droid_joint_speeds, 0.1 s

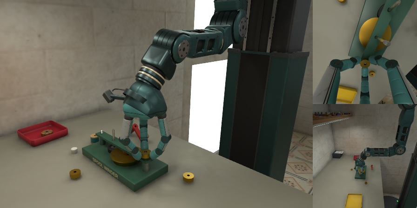R joints -15 -7 96 -9 -50 -166, 395 71 75, 0 0 -100, -100 -8 0, 23, tips 0 -20 152, 18 10 153, -17 10 153. Torso joints 834. Base. Camera 628 484 340, -51 -80 -31, -84 54 0

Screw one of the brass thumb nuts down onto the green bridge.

[-0.31, 0.06, -0.08, -1.16, -0.33, 1.89, 0.95, 0.000, 0.037, -0.009, -0.039, -0.024, -0.018, 0.028, -0.021, -0.020, 0.000, 0.000, 0.000, 0.00]
